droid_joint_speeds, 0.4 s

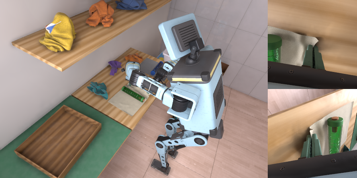R joints 69 46 -77 127 -132 50 80, 367 -50 29, 17 62 -76, 0 77 63, 2. L joints 111 -8 -115 53 100 -67 57, 554 -54 17, -1 0 -100, -6 -100 0, 2. Torso joints 396. Base. Camera -7 1037 1149, 31 -65 -69, -85 -52 10

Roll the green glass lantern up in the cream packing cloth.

[0.14, -0.07, 0.00, 0.16, -0.05, 0.36, 0.21, 1.00, 0.14, 0.20, 0.09, 0.35, 0.00, 0.04, 0.11, 0.95, 0.004, 0.000, 0.000, 0.000]
